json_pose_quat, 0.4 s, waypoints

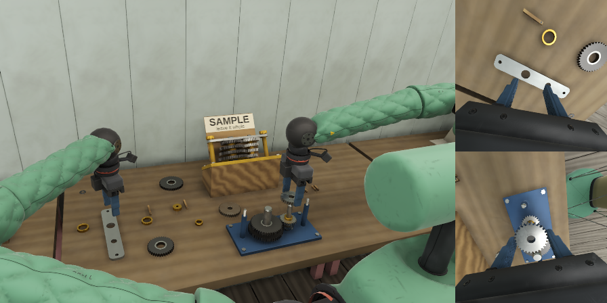R 560 -39 138, 0 0 -100, -100 0 0, 62. L 710 475 88, 0 -1 -100, -95 -30 0, 52. Base. Camera -244 483 768, 83 -32 -47, -33 -94 6
{"right": {"position": [0.560, -0.039, 0.138], "rotation": [0.002, 0.708, -0.706, -0.001], "gripper": 0.062}, "left": {"position": [0.710, 0.475, 0.088], "rotation": [0.003, 0.807, -0.590, 0.001], "gripper": 0.052}, "base": [0.000, 0.000, 0.000]}

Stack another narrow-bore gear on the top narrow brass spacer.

{"right": {"position": [0.561, -0.039, 0.138], "gripper": 0.052}, "left": {"position": [0.737, 0.566, 0.054], "rotation": [0.002, 0.819, -0.574, 0.000]}}
